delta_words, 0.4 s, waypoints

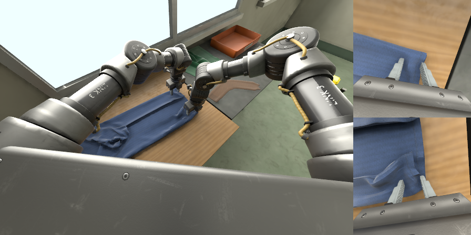R 89 601 387, -7 99 10, 82 -1 58, 42. L -12 600 547, -7 99 10, 81 0 58, 44. Base. Head 6 60. Camera 618, 0 87 50, 100 0 0

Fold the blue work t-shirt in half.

R left 6 down 4 near 4 tipaway 0 close 18 L left 8 down 4 near 4 tipaway 0 close 7 B500500500 E499500
